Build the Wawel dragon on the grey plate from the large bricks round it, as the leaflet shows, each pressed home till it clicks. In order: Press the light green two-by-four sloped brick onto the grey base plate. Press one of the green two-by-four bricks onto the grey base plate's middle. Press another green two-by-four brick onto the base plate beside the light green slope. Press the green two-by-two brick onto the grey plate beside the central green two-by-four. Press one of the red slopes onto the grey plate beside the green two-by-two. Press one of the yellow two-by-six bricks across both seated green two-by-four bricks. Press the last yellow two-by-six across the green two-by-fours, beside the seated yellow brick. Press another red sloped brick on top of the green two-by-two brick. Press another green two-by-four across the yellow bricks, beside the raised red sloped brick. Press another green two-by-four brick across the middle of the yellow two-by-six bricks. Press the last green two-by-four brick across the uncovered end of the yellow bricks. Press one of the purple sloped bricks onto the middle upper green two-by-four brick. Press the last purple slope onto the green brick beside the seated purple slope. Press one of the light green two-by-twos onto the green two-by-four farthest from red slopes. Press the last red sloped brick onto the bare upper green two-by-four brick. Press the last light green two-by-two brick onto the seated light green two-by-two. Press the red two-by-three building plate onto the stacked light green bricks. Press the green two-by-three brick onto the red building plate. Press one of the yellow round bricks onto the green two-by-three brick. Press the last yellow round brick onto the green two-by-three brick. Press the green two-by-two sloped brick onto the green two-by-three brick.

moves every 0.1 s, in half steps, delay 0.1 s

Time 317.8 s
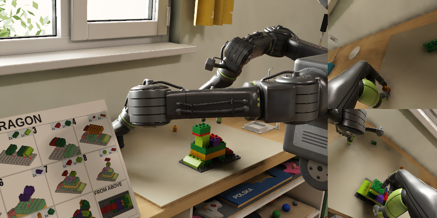C516 R540597559511599487435517575029t515516624i515577625m506543575r490540566l479539560e596544609 L465634554500600501600500491006t515472624i517447626m506455563r490457556l478458551e496566477

R489500557503496503500t500503500i500496500m500500499r500500499l500500499
R484510577501494504500t501510499i501490499m500500498r500500498l500500498e537504537 L503496500
R479520595502492506500t499497500i499504500m500500501r500500501l501500501 L503484500
R475524609505490506500i499505500 L506470500498502501500
R474530614505490506500t499494501 L521456503498510501500
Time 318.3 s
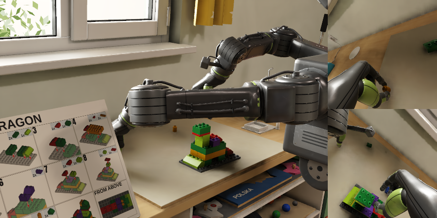C516 R535599575509599489431514571017t516524624i516569625m507543573r490540565l478539558e604545617 L465633554500600501600500491006t515472624i517447626m506455563r490457556l478458551e496565477

R474532617505490506500 L542448506500520500500e500476484
R476534616505492506500 L566440512500532500500e500472479
R475536612505492506500 L584438515499540498500e500474479
R473540613505490506500 L595440516499546498500e503474485
R473540613507490508500 L601440519500550500500
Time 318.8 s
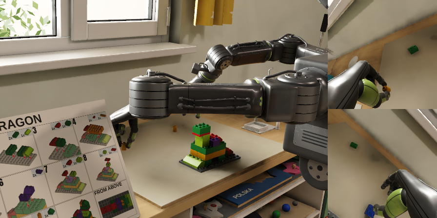C516 R528608606506600494425508566026t515518625i515575625m506543574r490540566l479539559e614553625 L478619557500600500595500469006t515472624i517447626m506455563r490457556l478458551e496559473

R476544607507492508500 L605444518500552500500
R477544599505492506500e504530502 L606448519500554500500
R479542584504494505500e497526497 L606452519499554498500
R484538564504494505500e496524495 L606452519499552498500
R490534538 L608456518500552500500
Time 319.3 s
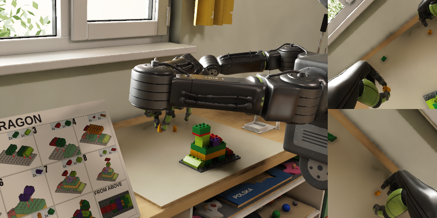C516 R521619634502600499420502560026t515518625i515575625m506543574r490540566l479539560e616561627 L505605561500600500570500429006t515472624i517447626m506455563r490457556l478458551e496553471

R496524520 L606456519500552500500
R498512507500500503500 L597464517499548498500e500478534
L584472515499542498500e500478531
L566482512500534500500
L549494508500524500500
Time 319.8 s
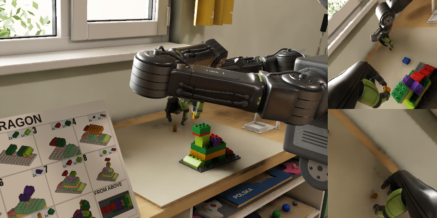C516 R519625640500600500419500558026t515518625i515575625m506543574r490540566l479539560e615564626 L531595566500600500532500405006t515472624i517447626m506455563r490457556l478458551e496548479

L527504503502512499500
L511514501
L502514499
L500508500
hold
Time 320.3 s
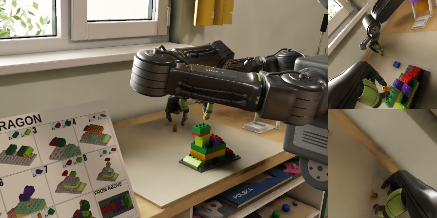C516 R519625640500600500419500558026t515518625i515575625m506543574r490540566l479539560e615565626 L537597567500600500521500402006t515472624i517447626m506455563r490457556l478458551e496549482

hold
hold
R497498497t500507500i500496501 L498502507502500499500
R493502495 L493504514
R495514497t500506500i500495500 L495508510502500499500
R499522498t500505500i500493500 L498512504
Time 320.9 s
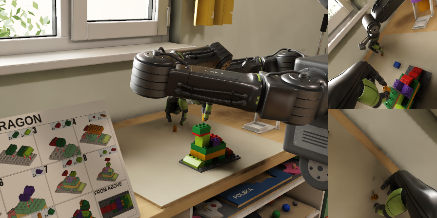C516 R518626639500600500419500558019t515524625i515572626m507543574r490540566l479539560e614566625 L536598569501600501521501402006t515472624i517447626m506455563r490457556l478458551e496550482

R502524499t500505500i500493500 L502510499
R502520499t500505500i500494500 L502506499
R503512500t500505500i500493500 L502504499
R503502500t500505500i501493500 L503504500
Rt500505500i501493500
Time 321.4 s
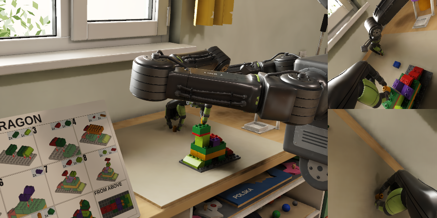C516 R518631639500600500419500558009t515530625i515564626m507543574r490540566l479539560e614568625 L536601569501600501522501402006t515472624i517447626m506455563r490457556l478458551e496552482

Rt500505500i501492500 L502504499
Rt500504498i500495498
Rt501508497i502490496m500500498r500500498l500500498
Rt501513495i502487494m500500497r500500497
Rt501514496m500500497l500500497
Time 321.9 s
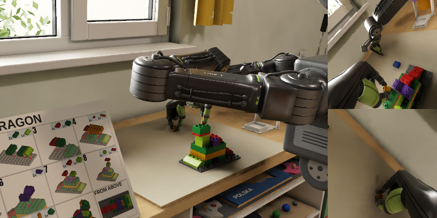C516 R518631640500600500419500558004t515532625i516559626m507543574r490540566l479539559e614568625 L536601569501600501522501402006t515472624i517447626m506455563r490457556l478458551e496552482

Ri502488496m500500497r500500497
Rt501513496m500500497r500500497l501501498 L503504500
Rm500500497r500500497l501501498 L503506500
L502506499
Rt502512496m500500497r500500497l500500498 L502506499
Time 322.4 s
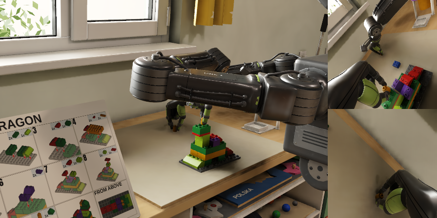C516 R518631640500600500419500558003t515533624i516559626m507544569r490540561l479540555e614568625 L536602569501600501522501402006t515472624i517447626m506455563r490457556l478458551e496552482

hold
Rm500500497r500501497l500500498
hold
Rm500500497l500501498 L502504499
hold
Rm500501498r499501499
